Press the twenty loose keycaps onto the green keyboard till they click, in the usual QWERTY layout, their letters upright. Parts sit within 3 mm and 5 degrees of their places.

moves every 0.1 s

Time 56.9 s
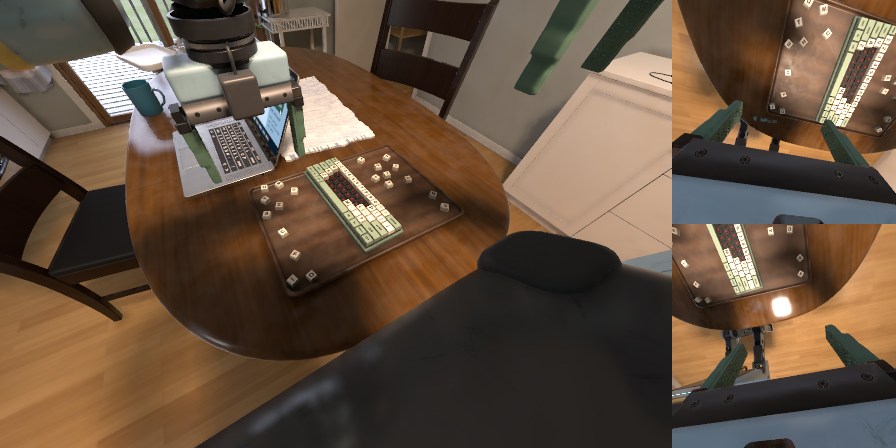C551 R560525317500600500587500549110e622487276 L472551317500600501587500549110e423508259

hold
B501498499
B502494498
B503487496
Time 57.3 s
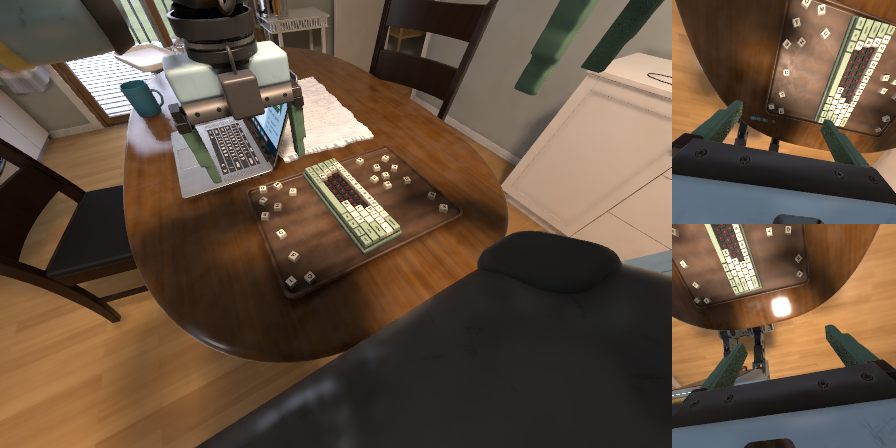C551 R560524317500600500587500549110e622487276 L472551317500600501587500549110e424508259

B505480494
B507475493
B508471492
B509467490
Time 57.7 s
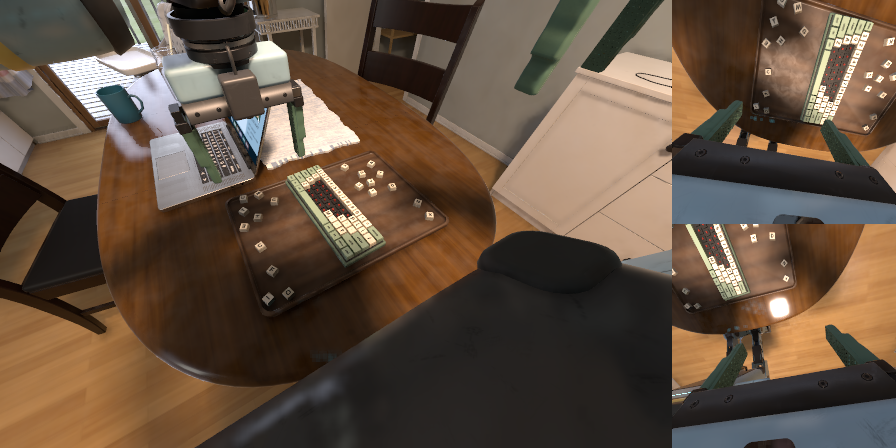C551 R560524317500600500587500549110e620487275 L472551317500600501587500549110e422508257

B510465489
B510465489
B510466490
B509467490
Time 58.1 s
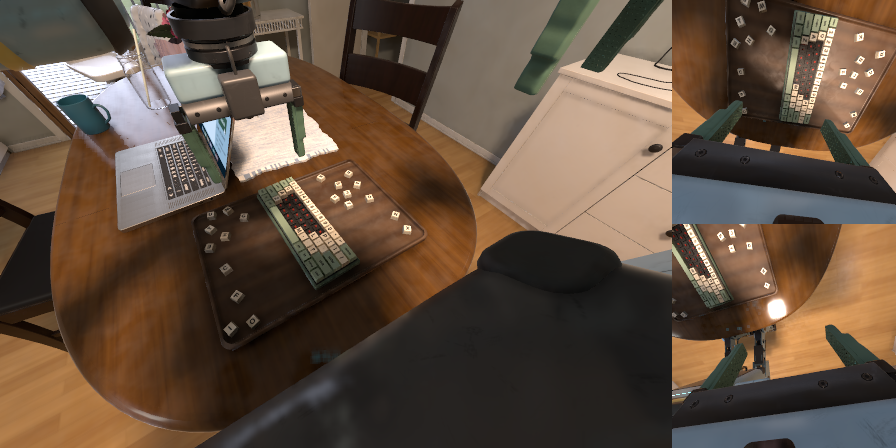C551 R560525317500600500587500549110e620487275 L472551317500600501587500549110e422508257

B508470491
B507474492
B506480494
B504486496
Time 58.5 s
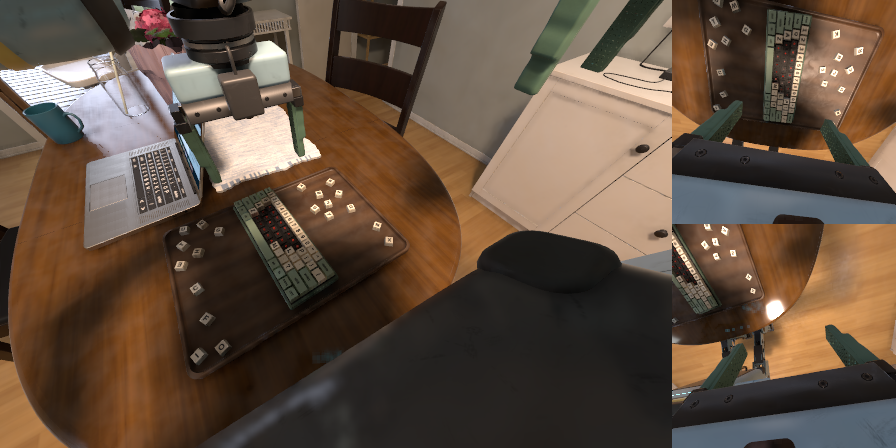C552 R559525317500600499587500549110e621487275 L472551317500600501587500549110e422507258

B502492497
hold
hold
hold
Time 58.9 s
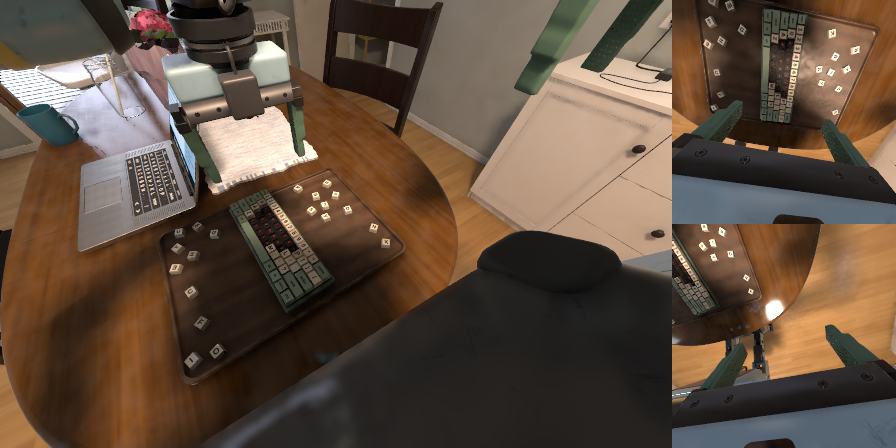C551 R560524317500600500587500549110e622487276 L472551317500600501587500549110e423508259

hold
hold
hold
hold
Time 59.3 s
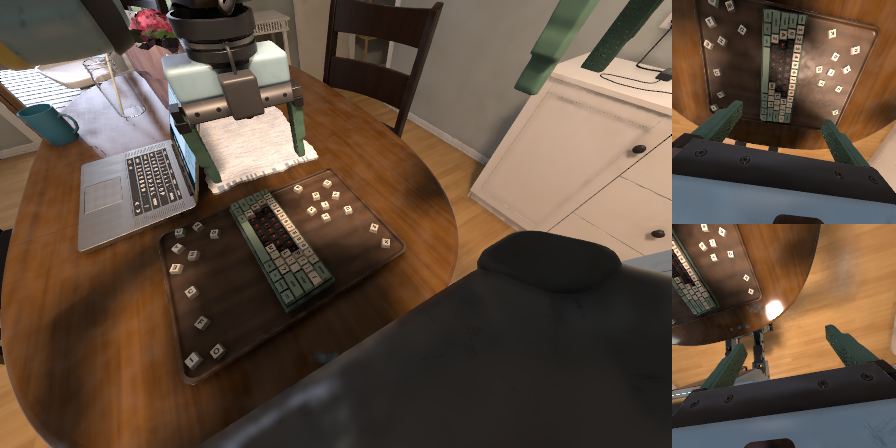C551 R560525317500600500587500549110e622487276 L472551317500600501587500549110e423508259

L494509492500496500460
L487519483500492500460
L478529474500488500460
L472537467500485500460
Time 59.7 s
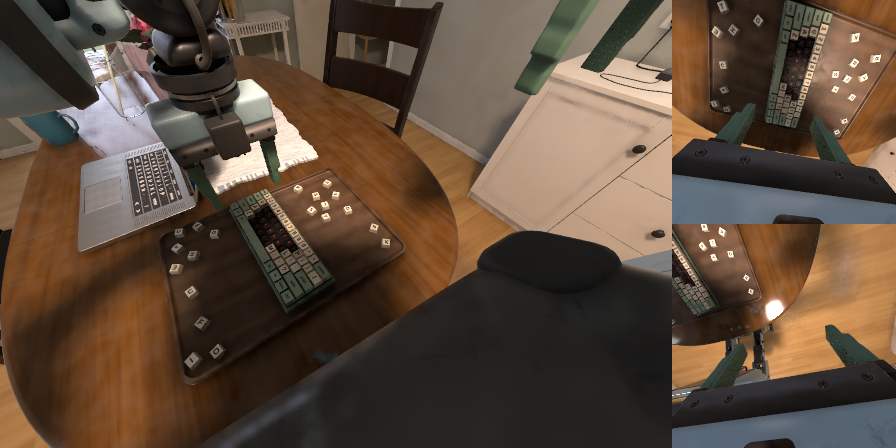C551 R560525317500600500587500549110e622487276 L465560309499600501580500560070e414510256

L470540463499484500460
L470541462499483500462
L471541463500483500500e464512473
L471541463500484500500
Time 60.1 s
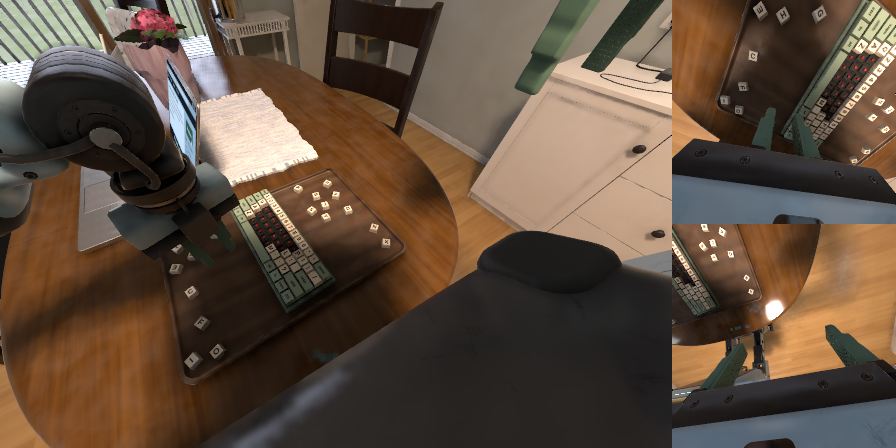C551 R560524317500600500587500549110e622487276 L455576294500600501565499576025e396516245

L471541463500484500500
L472540464499484500500
L477533470499487500500
L483523479500491500500
